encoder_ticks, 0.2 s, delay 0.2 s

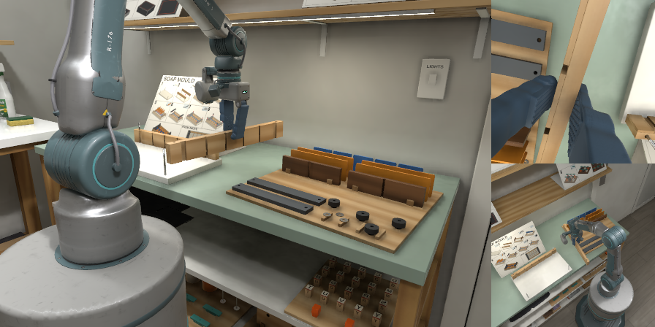R joints 13 6 118 -1 55 12, 438 -97 139, 0 -1 -100, 42 91 -1, 19. Torso joints 104. Base. Camera -437 -474 359, 89 34 -30, 35 -94 1
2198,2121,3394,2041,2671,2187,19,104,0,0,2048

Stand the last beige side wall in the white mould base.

2016,2086,3421,2049,2685,1995,0,104,0,0,2048
